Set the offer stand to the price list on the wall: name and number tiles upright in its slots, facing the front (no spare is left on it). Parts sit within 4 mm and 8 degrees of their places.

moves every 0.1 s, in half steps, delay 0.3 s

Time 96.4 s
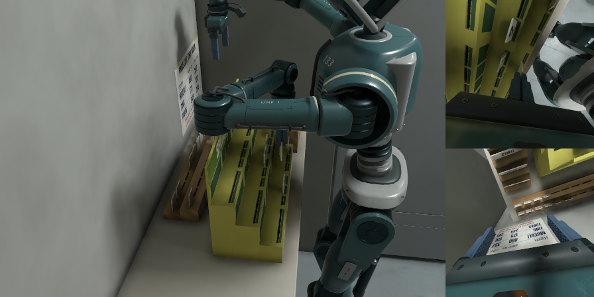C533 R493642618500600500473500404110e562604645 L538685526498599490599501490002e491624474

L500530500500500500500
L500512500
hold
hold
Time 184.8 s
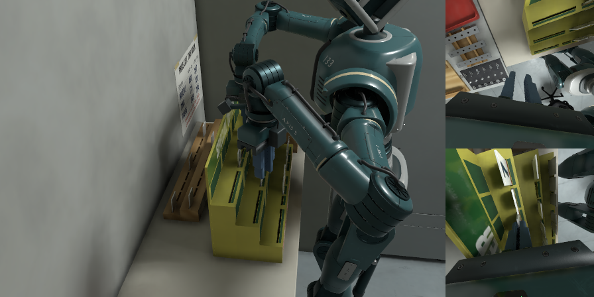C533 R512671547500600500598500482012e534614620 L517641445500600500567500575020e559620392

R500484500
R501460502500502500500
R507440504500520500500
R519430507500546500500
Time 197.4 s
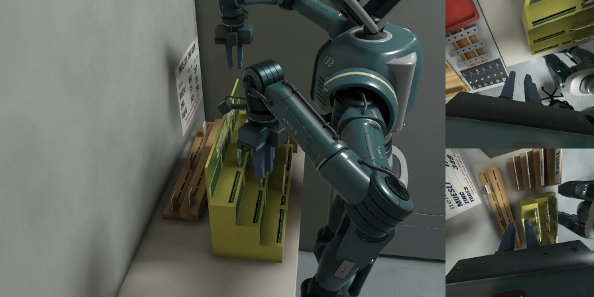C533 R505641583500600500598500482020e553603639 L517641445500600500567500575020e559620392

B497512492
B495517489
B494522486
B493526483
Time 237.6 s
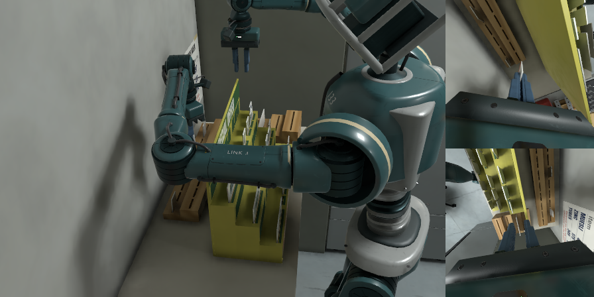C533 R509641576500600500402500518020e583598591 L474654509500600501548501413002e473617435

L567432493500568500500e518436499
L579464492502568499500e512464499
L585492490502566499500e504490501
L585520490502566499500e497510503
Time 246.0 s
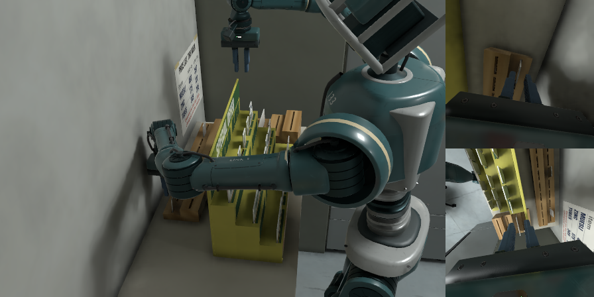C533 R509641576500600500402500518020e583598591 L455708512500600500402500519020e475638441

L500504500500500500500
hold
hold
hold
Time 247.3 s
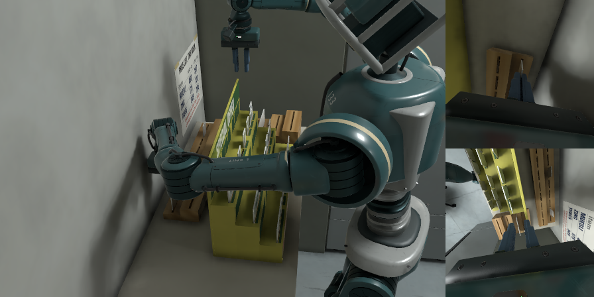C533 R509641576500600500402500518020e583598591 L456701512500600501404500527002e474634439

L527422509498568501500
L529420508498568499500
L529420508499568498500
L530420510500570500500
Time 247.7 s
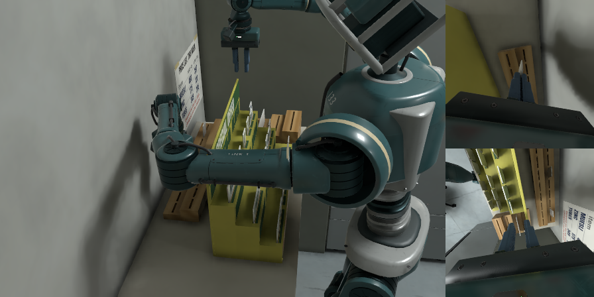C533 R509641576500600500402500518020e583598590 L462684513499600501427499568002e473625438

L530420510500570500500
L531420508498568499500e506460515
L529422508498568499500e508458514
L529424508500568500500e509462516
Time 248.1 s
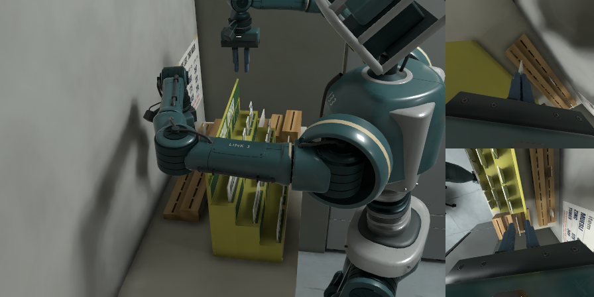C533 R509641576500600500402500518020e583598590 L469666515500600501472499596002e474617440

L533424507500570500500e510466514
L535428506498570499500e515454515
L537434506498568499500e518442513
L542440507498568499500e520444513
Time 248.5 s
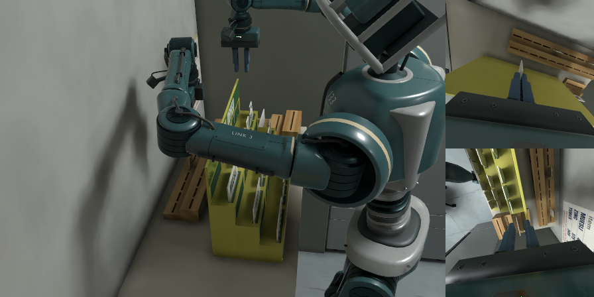C533 R509641576500600500402500518020e583598591 L475649516500600500524500597002e476608443

L549450505496570499500e521454515
L559466504496570499500e521458515
L570482503496568499500e517470514
L573506502495568497500e509494518
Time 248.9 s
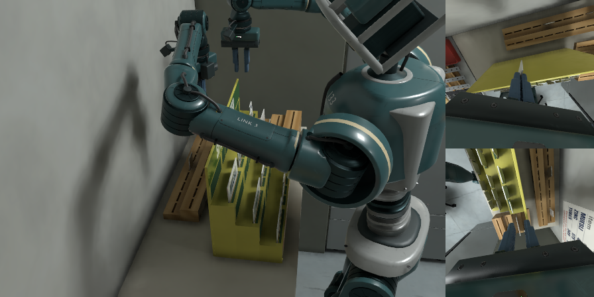C533 R509641576500600500402500518020e583598591 L484634517500600498570501571002e480597446

L571532502494568495500e502516522
L558570506493564496500e498536528
L545602510493560496500e494552531
L528614511494546495500e493558527
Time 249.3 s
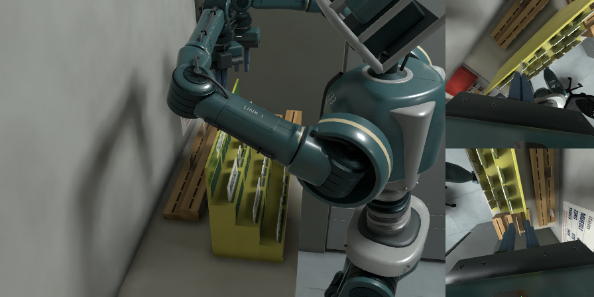C533 R509641576500600500402500518020e583598591 L500633518499600494597503525002e483594450

L511606509497530497500
L504582505498514501500
L501556502500504500500
L500530500
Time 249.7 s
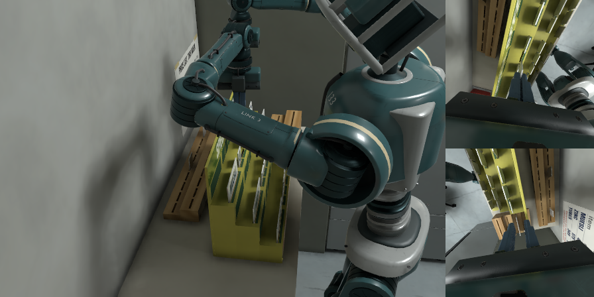C533 R509641576500600500402500518020e583598590 L508655520499599490599500486002e481606456

L500512500
L500504500
hold
hold
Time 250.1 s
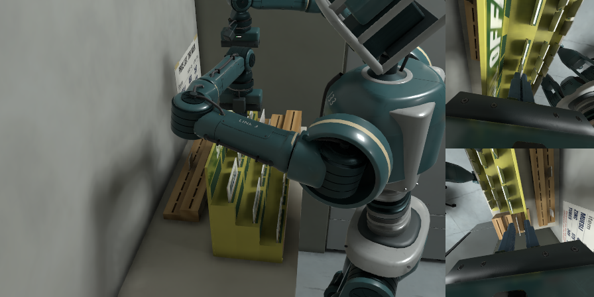C533 R509641576500600500402500518020e583598590 L508665520498599490598500481002e481611456

L500502500
L499508498
L499510498499502502500
L500510500
L501508502
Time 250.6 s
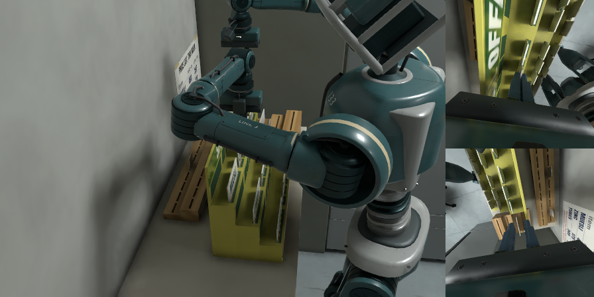C533 R509641576500600500402500518020e583598590 L508666520499599490598500482002e480611456

L501506504
L501506502504500499500
L501508498508500498500
L501508496510500497500
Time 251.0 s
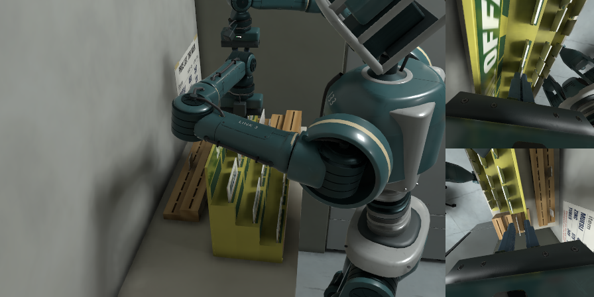C533 R509641576500600500402500518020e583598590 L508668520497599489598501481002e481612457

L499508496510500497500
L499508496510500497500
L499508496510500497500
L499510496e494502487
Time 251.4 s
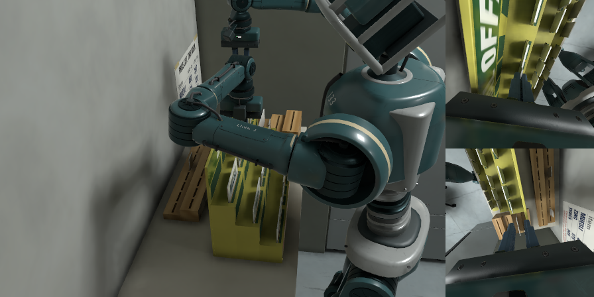C533 R509641576500600500402500518020e583598590 L508670520499600496598500481002e479614453

L499512498e499496498
L500512500e501502502
L500500500
R498500501
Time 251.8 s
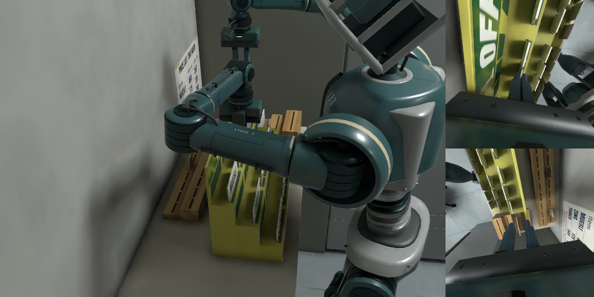C533 R509641576500600500402500518020e583598591 L508671519500600500598500481002e477614450

hold
hold
hold
hold
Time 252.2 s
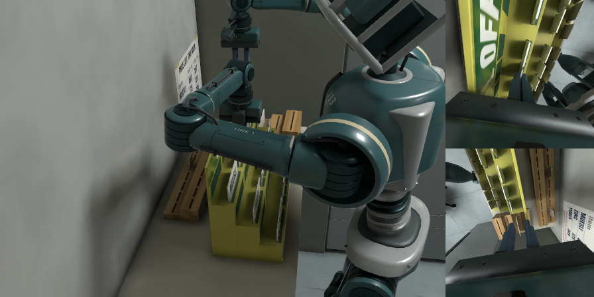C533 R509641576500600500402500518020e583598590 L508671519500600500598500481002e477614450

L500500500500500500518
hold
hold
hold
L500496500
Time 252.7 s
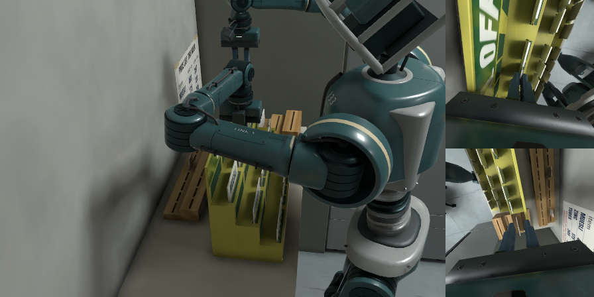C533 R509641576500600500402500518020e583598590 L508671519500600500598500481013e477614450

L500478500
L504454501
L524430497500494500500
L548414492500490500500
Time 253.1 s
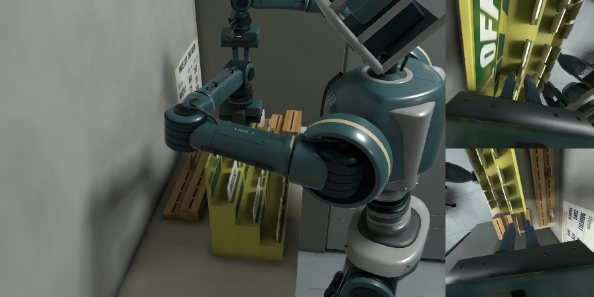C533 R509641576500600500402500518020e583598590 L508669519500600500598500481020e478613450

L565410487500488500500e518444513
L573418487500486500500e523442516
L566436489500486500500e521454517
L547454491499490498500e518466511
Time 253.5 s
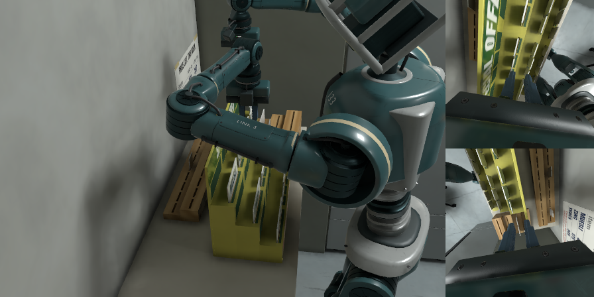C533 R509641576500600500402500518020e583598590 L517652517500600500599500487020e480604452

L524476495499494498500e510482505
Le503498503
L500500500
hold
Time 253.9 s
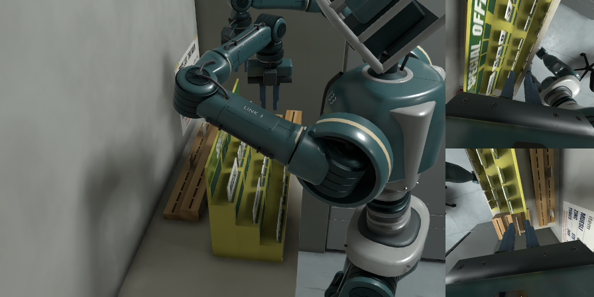C533 R509641576500600500402500518020e583598590 L528641515500600500600500495020e484596454

hold
hold
hold
hold
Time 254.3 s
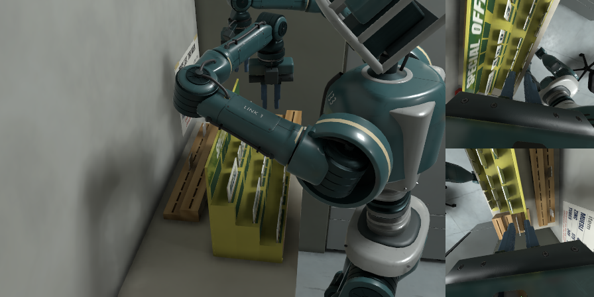C533 R509641576500600500402500518020e583598590 L528641515500600500600500495020e484596455

hold
hold
hold
hold
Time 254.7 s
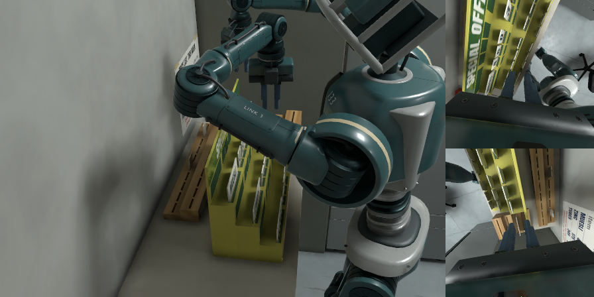C533 R509641576500600500402500518020e583598590 L528641515500600500600500495020e484596455

hold
hold
hold
hold
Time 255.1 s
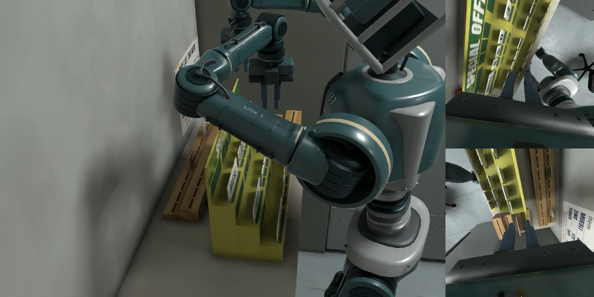C533 R509641576500600500402500518020e583598590 L528641515500600500600500495020e484596455

done
